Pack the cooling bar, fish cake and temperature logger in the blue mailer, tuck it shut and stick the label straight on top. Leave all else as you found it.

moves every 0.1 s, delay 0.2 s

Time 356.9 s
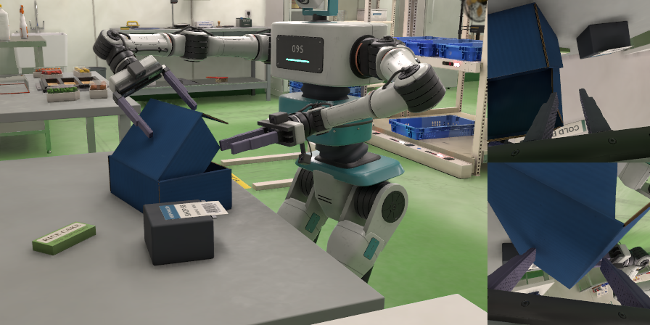C515 R452565601563565458575461553123e459525685 L484575574414516452547493412041e586539556

R500501500 L498502497498514487507
L498504499498513486500
L499504500498515484507e513489504
L499503501498516485500
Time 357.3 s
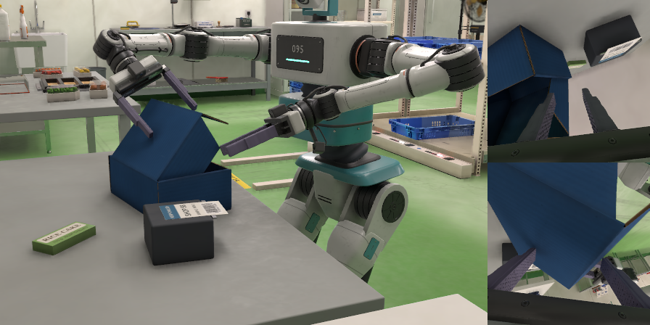C515 R452565601563565458575461553123e459525686 L483577571412539475518479404051e608527558

L499504501498515485504
L500503501497513486500
L500503500498511489509e493486500
L501504499498512488500e492492499
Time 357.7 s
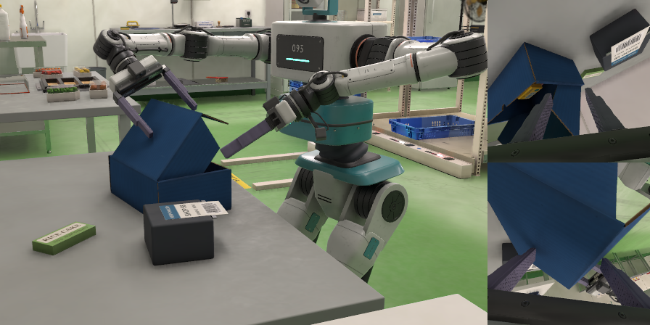C515 R452565601563565458575461553123e459525686 L483578571418557492491474404062e608520559

L501505499498514485500e485490498
L501503501498515485503e482492497
L502502502498513488500
L502503501498510490509
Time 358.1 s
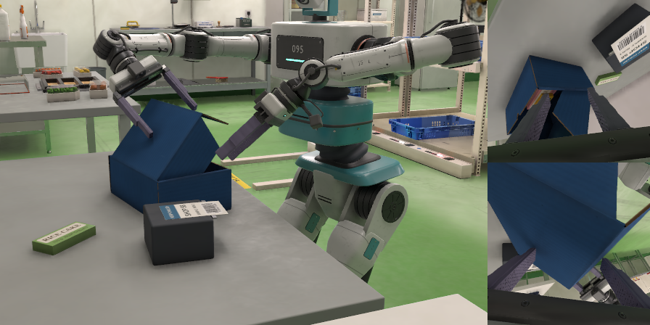C515 R452565601563565458575461553123e459525686 L483579570429570503471475408074e605517559

L499504500498512487500
L496506499497517482510
L490508499496521479500
L486508500496522478507
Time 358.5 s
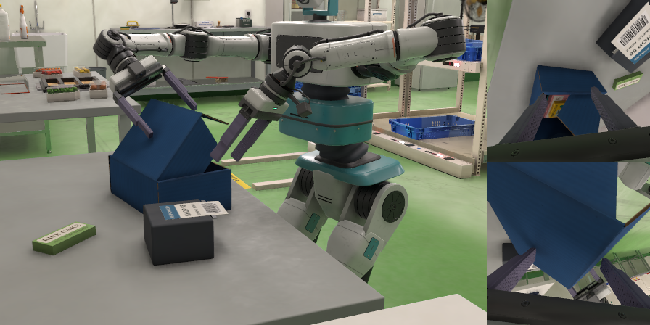C515 R452565601563565458575461553123e459525686 L483581570449585514446481418093e591512558

L484508500497521479500
L486506499497517483500
L492504499498510490500
L497501499
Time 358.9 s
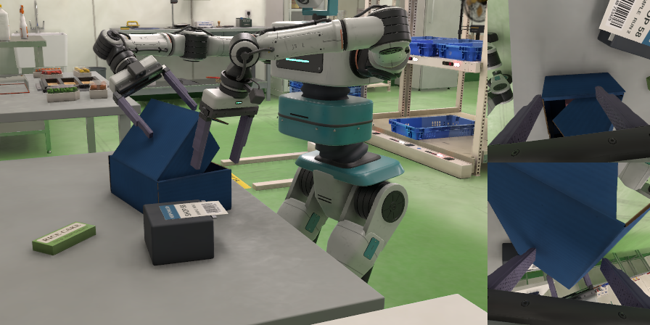C515 R452565601563565458575461553123e459525686 L477584570479596521422497438100e569510561

L500500499499500500500
hold
L499501499
L496506499499501500500
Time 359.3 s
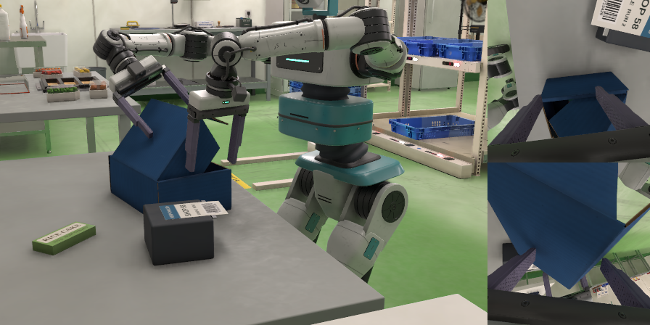C515 R452565601563565458575461553123e459525686 L476584570486597520418500443100e559510564

L491511500499503500500
L492512501
L495511502500501500500
L498510502e497502501
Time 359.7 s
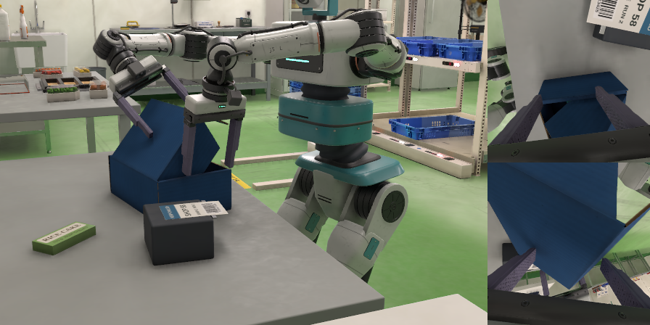C515 R452565601563565458575461553123e459525686 L473587570487597520417500445100e557511564

R500501500500500500492 L498510501e498501501
R500504499499501503500 L499506501
R500507497497503506500
R500508498496503506500
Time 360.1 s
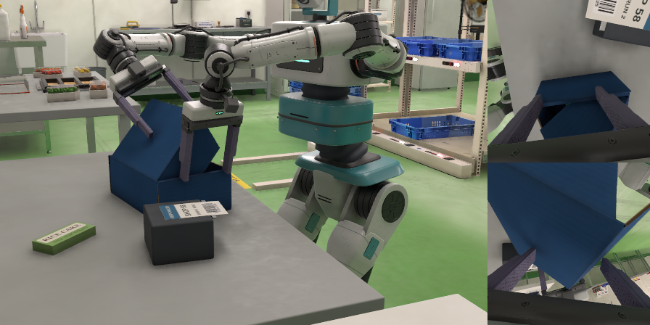C515 R452565600562566457576463553123e457525688 L472590571487597520416500445100e555513565

R500506499496501505500
R500508499496500506482
R498511499494500509500
R498513499493500511478
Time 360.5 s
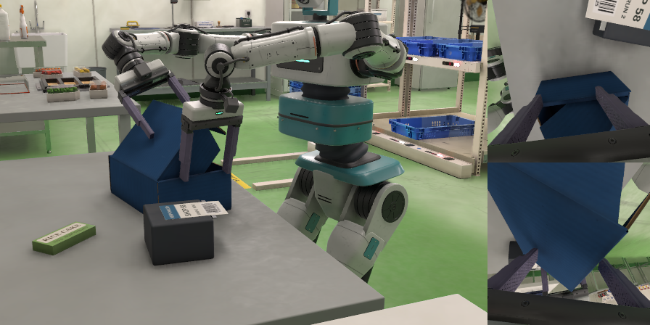C515 R452567600555568452580472553105e451524697 L472590571487597520416500445100e555513565

R495512497493500511500
R497511498496499507500
R496506498498500503500
hold
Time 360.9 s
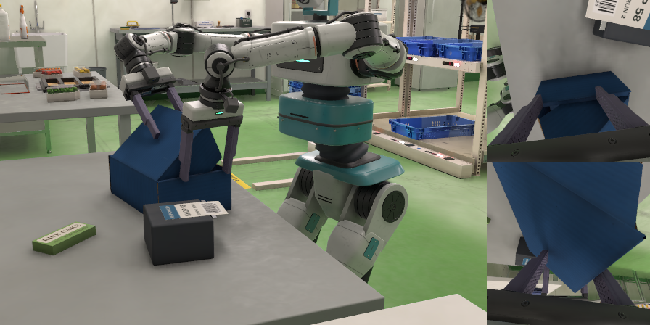C515 R452571599544570444583491555077e447523707 L472590571487597520416500445100e555513565

R497503499
hold
R498505500499500503500
R501510502496500507500e496494515
R502512503495500509500e495495519
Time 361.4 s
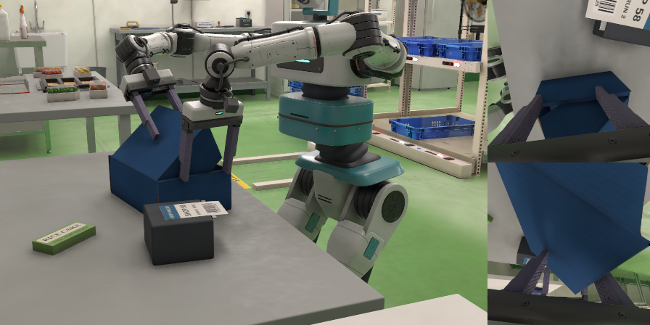C515 R451572599543570444583493555077e447524708 L472590571487597520416500445100e555513565

R501511503496500507500
R501511503496500507505
R502513504495500508500
R503514504495500508508
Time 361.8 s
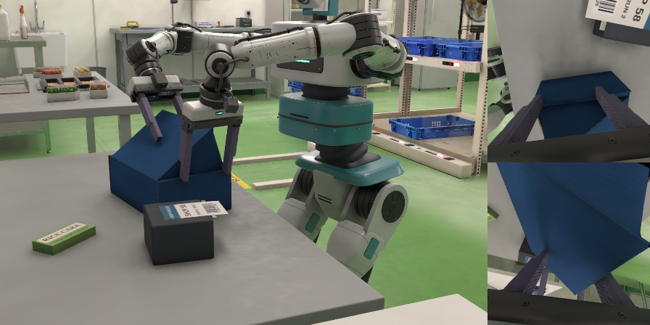C515 R453575600536570439583505555077e445523714 L472590571487597520416500445100e555513565

R503513504497500507500
R503511504499500505512 L502501497
R502509503 L505492491
R502508502 L511486482498500502496
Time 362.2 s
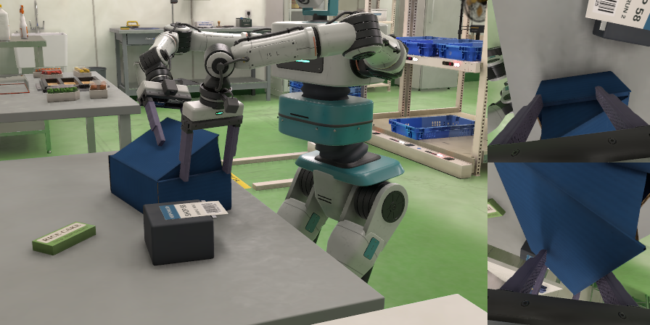C515 R455580602527569433582520554090e444522721 L472590571487597520416500445100e555513565

R502507503503500497500 L516484472495500505500
R503506504506500493513 L517493467489499510483e541492489
R505504504509500489500 L513504467483498517500e553493489
R507503504509500488510 L510510473481499520475e554501490
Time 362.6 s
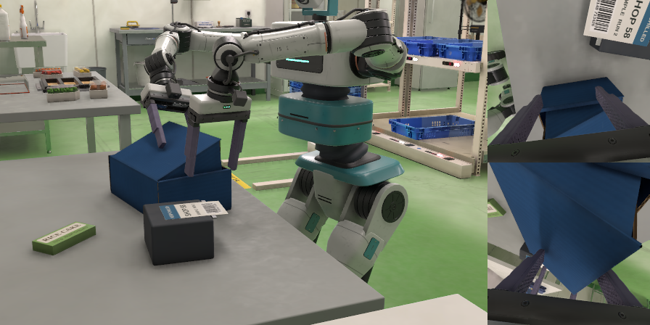C515 R456581602527569432582521553091e444522722 L477586564483597517416495445100e562511562

R508504505508499489500 L507509479482499519500e547512492
R507508505506499492500 L505507483485499516493e538517494
R505514503 L504506485487499513500e529514497
R503517502 L505505484487499513490e529517498
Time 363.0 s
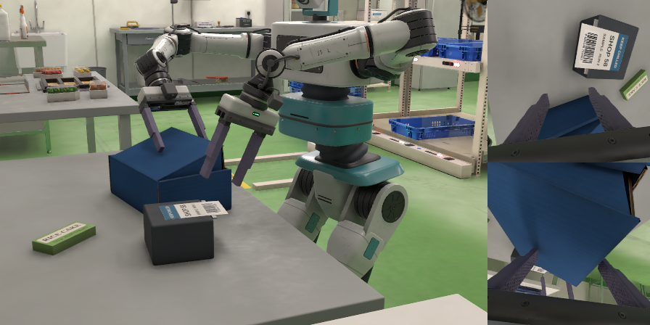C515 R458582604537570439584503555114e444524718 L481588552457590491424459449075e584512558

R501518501 L506506481485499516500e532526499
R500514501502500499503 L507506481484499516495e532529500
R500509500 L506504485487500513500
R500504501 L504502487489500511488
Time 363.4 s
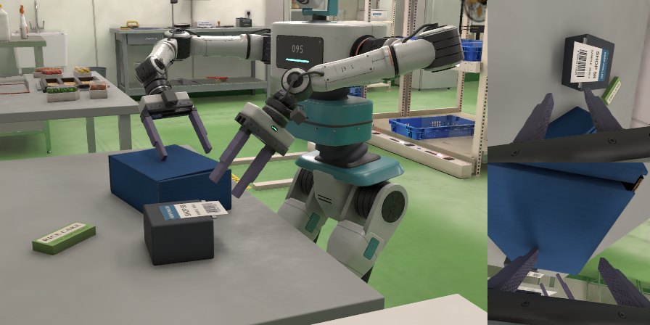C515 R459587605539570441583500555114e444527718 L483591544439575474437434459058e597521557

R500499501e500501499 L504504485488499512500e518523504
R500493501e500497500 L506504483486498514500e519526504
R499485501e500496500 L508503483485499515491e517526506
R498476502e500487503 L508501484484499516500e513523505
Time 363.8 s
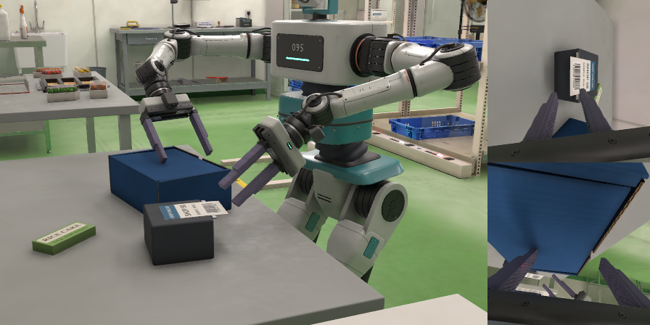C515 R459588605540571441583499555117e444527717 L486592538427556461452417472041e606530558

R497474503 L508503485486499515500e506519504
R498476503500500500500 L504501492491500509500e504510502
R498481502
R499490502 L500499500499500501500
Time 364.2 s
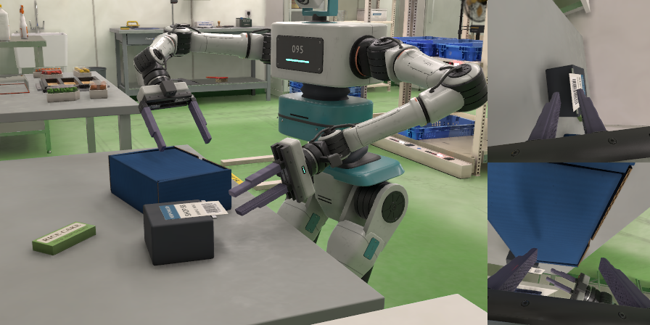C515 R459578606540571442584498555117e444522719 L490594531418527450474404492032e612541560

R499497500
hold
hold
L491500499
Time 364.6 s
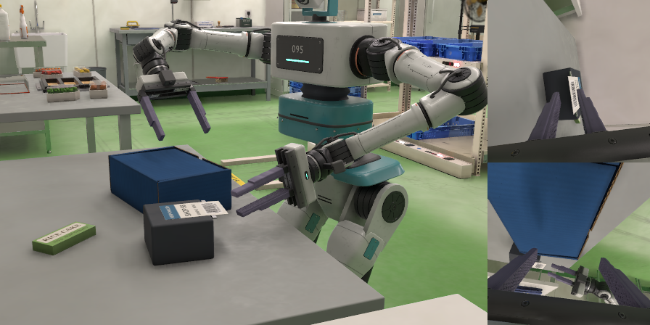C515 R458574607540571442584498555117e444520719 L490594531417524450475403493032e612541560

L482501497501500499500
L479501496
L482500495500500500490
L486498496
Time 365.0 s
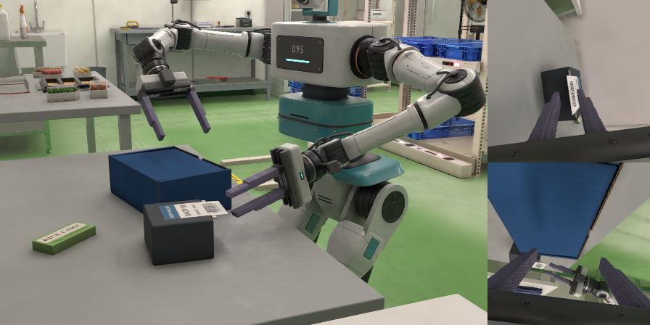C515 R458574606540571442584498555117e444520719 L485594530417525450475404493032e606543559

L490496498
L495496499
hold
hold
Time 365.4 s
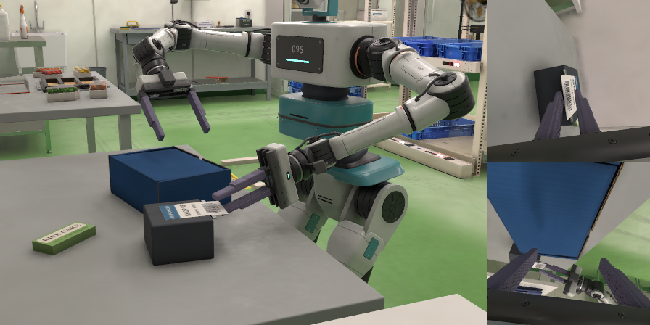C515 R458574606540571442584498555117e444520719 L480593529417525450475403493022e603544558

L500500500500500500478
hold
hold
hold
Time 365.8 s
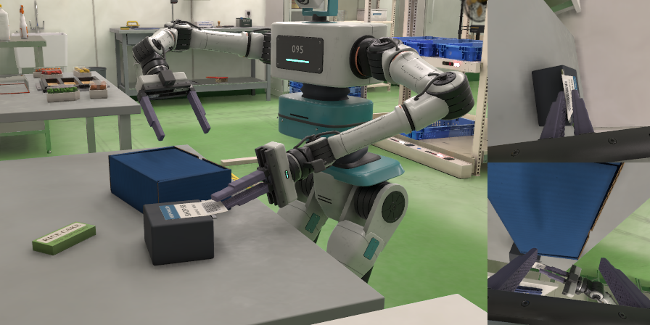C515 R458574606540571442584498555117e444520719 L479593528417525450475403493001e603543558

hold
hold
R491495508503500502487 L503494501
R481491515507500505475 L506486502
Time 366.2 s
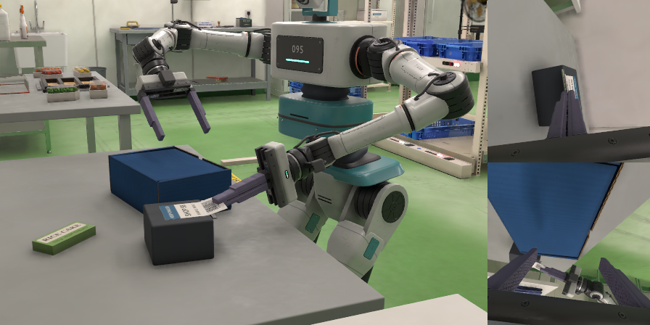C515 R458574606540571442584498555117e444520719 L479593528417525450475403493000e603543558

R477488518508500507500 L509479503
R479490516508500506471 L508474503
R484493512506500504500 L507469504
R488495508505500503489 L506466507
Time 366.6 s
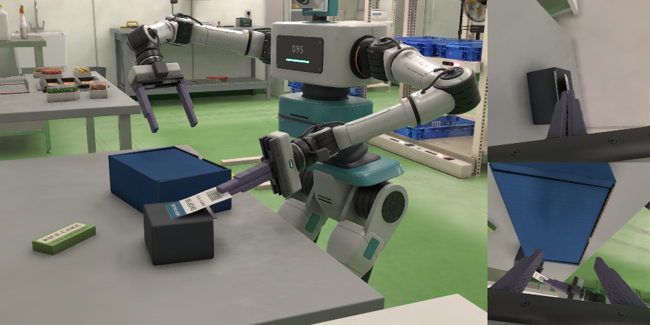C515 R451570613535579449584499555089e445516720 L482586529417525450475403493000e606541558

R486494511506500504500 L499469519500499500500
R483491514507500505496 L490475532500497500500
R484493512505500505500 L483483540500496499500e470499492
R488495508504500504487 L482489542500496499500e464500491
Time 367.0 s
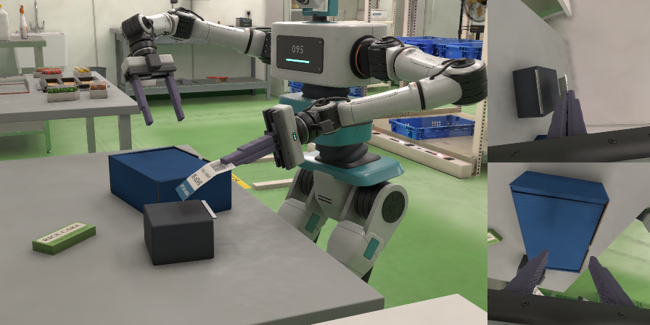C515 R444567618530585456584499555073e446511719 L483572535418525449475404492000e611536559

R485494511506500504500 L485494535500496500500e465502493
R479490516508500506491 L489498526501497500500
R478489517508500506500 L491499518500498500500
R482491514507500505500 L492500516500498500500
